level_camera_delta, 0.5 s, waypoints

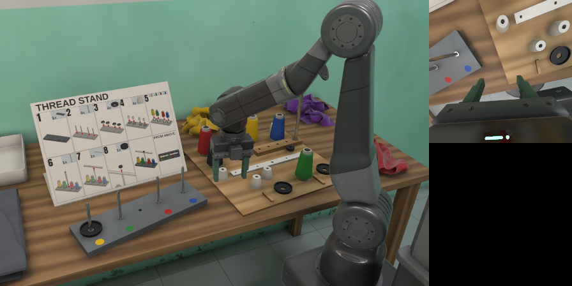R 65 673 995, -1 100 -1, 97 1 25, 72. Base. Camera 777, 2 50 87, 100 -3 0

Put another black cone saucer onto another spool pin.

R650546562500500499500 B500500500
